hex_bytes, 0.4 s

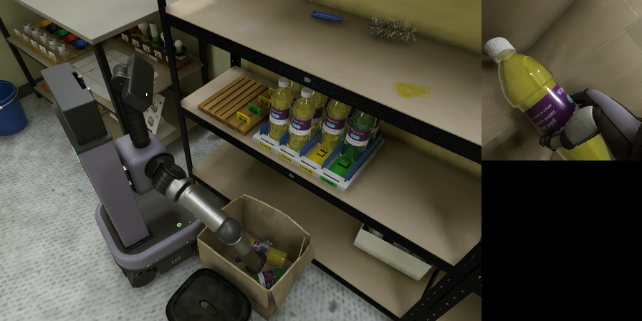R 101 1472 763, 13 96 26, 41 -29 87, 58, tips 13 5 105, 18 75 106, 3 75 105, -11 76 102. Base. Camera 1521, 0 74 67, 100 0 0

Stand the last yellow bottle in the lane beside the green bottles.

82386551983A7B69337BC80087D7CD8037BD7F47FF7E37F78007EF800800800800
